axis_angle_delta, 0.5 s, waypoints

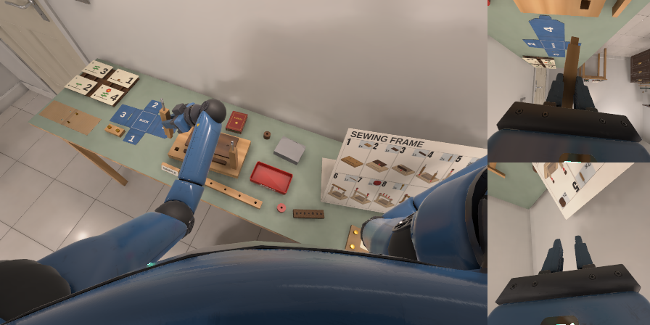R 297 -681 367, 32 -69 -65, 91 42 0, 26. L 617 195 183, 37 75 -55, -86 50 11, 23. Base. Camera 94 -8 828, 45 -5 -89, -12 -99 0

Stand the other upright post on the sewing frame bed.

right position: 0.0 0.0 0.0
left position: 0.0 0.0 0.0; gripper: 1.3
base: -0.7 -5.6 3.7
